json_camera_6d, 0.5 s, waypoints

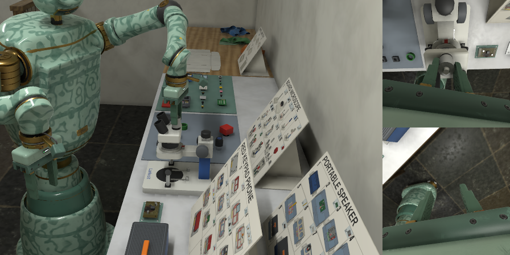R -354 143 1013, -3 90 44, -45 38 -81, 53. L -49 -29 1384, -2 90 44, -30 42 -86, 29. Base. Camera 826, 3 -90 -44
{"right": {"position": [-0.354, 0.143, 1.013], "rotation": [0.892, 0.222, -0.394, -0.451, 0.385, -0.805], "gripper": 0.053}, "left": {"position": [-0.049, -0.029, 1.384], "rotation": [0.955, 0.146, -0.258, -0.296, 0.417, -0.859], "gripper": 0.029}, "base": [0.000, 0.000, 0.000]}

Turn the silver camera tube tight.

{"right": {"position": [-0.354, 0.143, 1.013], "rotation": [0.892, 0.222, -0.394, -0.451, 0.385, -0.805], "gripper": 0.053}, "left": {"position": [-0.049, -0.028, 1.385], "rotation": [0.598, 0.362, -0.715, -0.801, 0.246, -0.545], "gripper": 0.022}, "base": [0.000, 0.000, 0.000]}
